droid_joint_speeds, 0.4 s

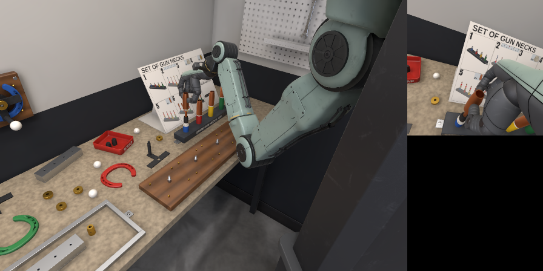R joints -14 25 110 20 -99 0, 618 237 175, -11 22 -97, 89 46 1, 8, tips 22 37 129, 24 74 132, 8 53 77, -14 50 69. Torso joints 680. Base. Camera -289 299 644, 81 -13 -57, -12 -99 5

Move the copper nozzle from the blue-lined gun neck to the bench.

[-0.33, -0.10, 0.32, -0.55, -0.07, 0.65, 1.00, 0.000, 0.000, 0.000, 0.000, 0.000, 0.000, 0.000, 0.000, 0.000, 0.000, 0.000, 0.000, 0.000, 0.000, 0.000, 0.000]
